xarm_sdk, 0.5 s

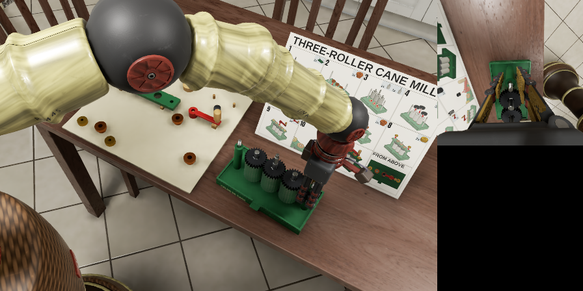R 749 -89 96, -1 0 -100, -88 -48 1, 33. Camera 356 -373 898, 26 51 -82, 90 -44 1
arm.set_servo_cartesian([748.9, -88.7, 95.6, 179.7, 0.3, -61.4])
arm.set_gripper_position(211)

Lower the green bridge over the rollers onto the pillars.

arm.set_servo_cartesian([742.9, -74.5, 211.9, 179.8, 0.3, -61.4])
